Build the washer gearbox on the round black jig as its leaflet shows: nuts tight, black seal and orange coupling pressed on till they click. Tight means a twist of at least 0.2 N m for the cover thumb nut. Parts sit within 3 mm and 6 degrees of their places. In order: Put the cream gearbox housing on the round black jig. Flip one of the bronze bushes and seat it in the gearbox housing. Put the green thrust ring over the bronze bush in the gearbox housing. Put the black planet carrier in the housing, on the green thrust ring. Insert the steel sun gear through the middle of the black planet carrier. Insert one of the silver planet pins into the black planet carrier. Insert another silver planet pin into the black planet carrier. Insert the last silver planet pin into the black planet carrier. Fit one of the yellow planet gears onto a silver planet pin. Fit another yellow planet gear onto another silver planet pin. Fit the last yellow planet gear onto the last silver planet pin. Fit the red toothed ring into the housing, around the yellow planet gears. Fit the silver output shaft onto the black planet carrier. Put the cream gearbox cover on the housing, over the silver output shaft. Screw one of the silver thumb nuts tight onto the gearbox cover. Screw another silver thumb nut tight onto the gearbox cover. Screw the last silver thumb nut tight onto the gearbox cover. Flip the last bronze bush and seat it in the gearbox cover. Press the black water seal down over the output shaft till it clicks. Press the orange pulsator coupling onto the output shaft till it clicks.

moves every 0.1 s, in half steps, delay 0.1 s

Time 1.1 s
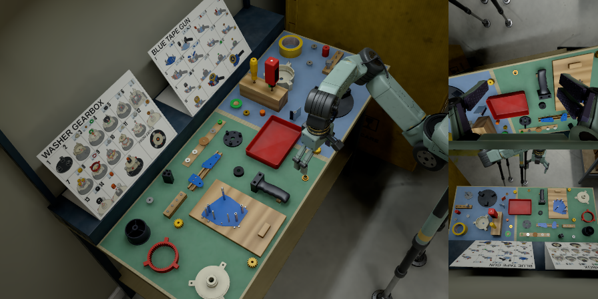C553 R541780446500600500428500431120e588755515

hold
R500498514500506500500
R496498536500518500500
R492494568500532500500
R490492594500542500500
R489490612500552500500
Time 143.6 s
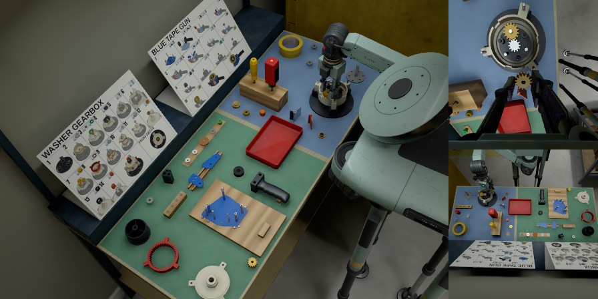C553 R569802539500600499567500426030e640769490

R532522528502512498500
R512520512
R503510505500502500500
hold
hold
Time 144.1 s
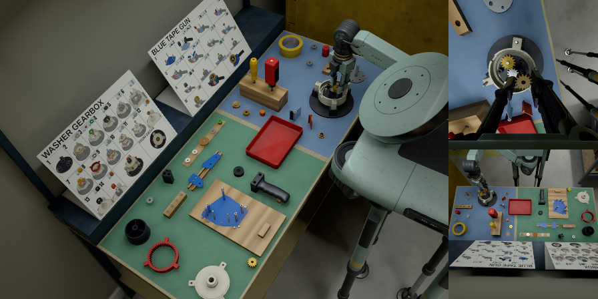C553 R578806546500600500558500419030e642771488

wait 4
R500502500
R500506498500498500500
R502510498
R502510498500498500500
R502510498500498500500
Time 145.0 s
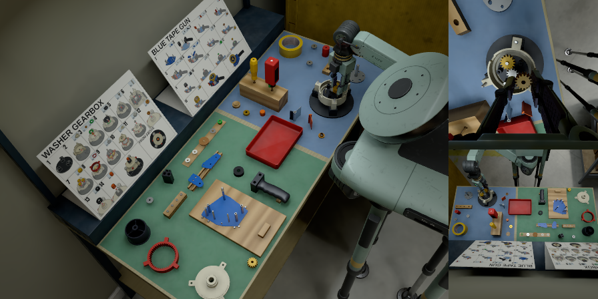C553 R578807546500600500559500419030e643771488

R502510498
R500510500
R500510500
R500512500
R500512500
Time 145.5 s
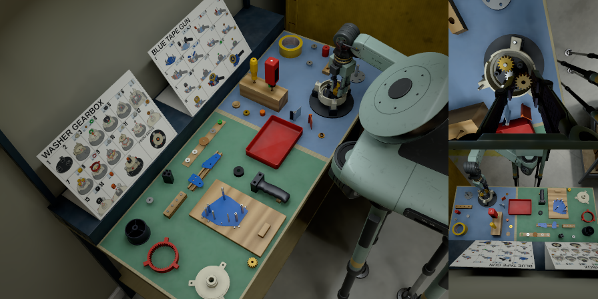C553 R578810545500600500559500420030e643773488

R500510500
R500510500
R500508500
hold
hold
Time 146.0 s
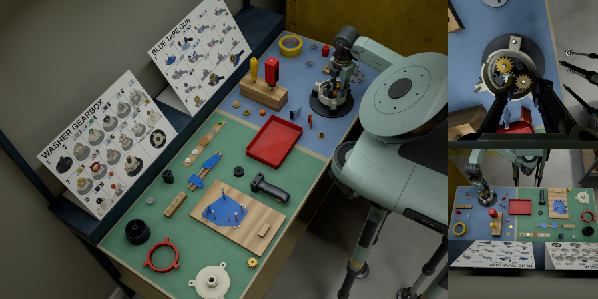C553 R578813545500600500559500419030e644774488

R500500500
hold
R500500500500500500510
R500500500500500500508
hold
hold
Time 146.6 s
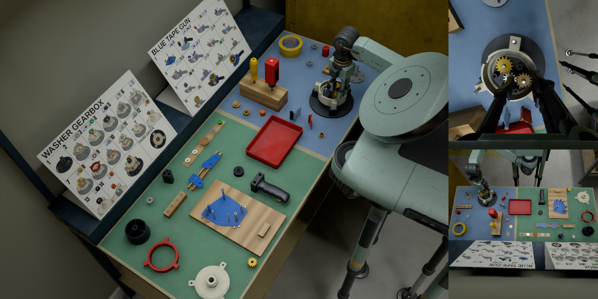C553 R578813545500600500559500419037e644774488

R499488496500496500500
R495466491500490500500
R488456478500472500500
R475462455500448500500e497482491
R466478439500430500500e500482486
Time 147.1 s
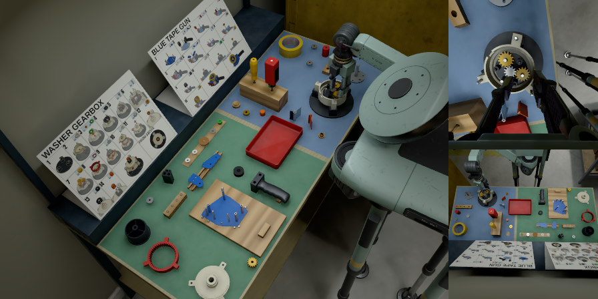C553 R577807543500600500567500426038e643772488

R461490432500420500500
R459498430500416500500e502502498
R459500430500416500500e500496498
R460500428498418500500e496504510
R458500428498416500500e494498509
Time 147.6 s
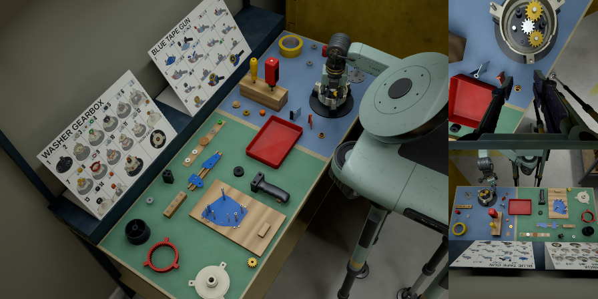C553 R567804525501600501599500489038e644770486

R459500430498418500500e492500513
R462498428498418502500e488510524
R462500428498416502500e484498520
R460500428498416500500e479494527
R459500430498418500500e468508547
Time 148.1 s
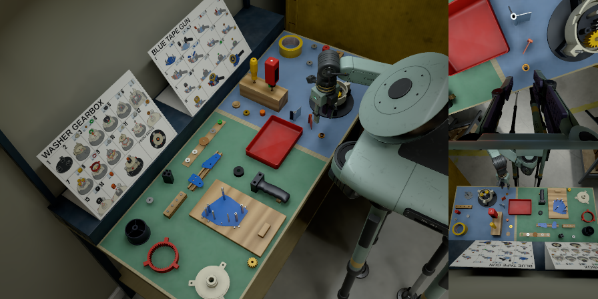C553 R556803506500600501578499562038e641770490

R458500428498416500500e461518562
R460500428498416500500e450516566
R460500428498416500500e438510566
R460500428498416500500
R459500430498418500500
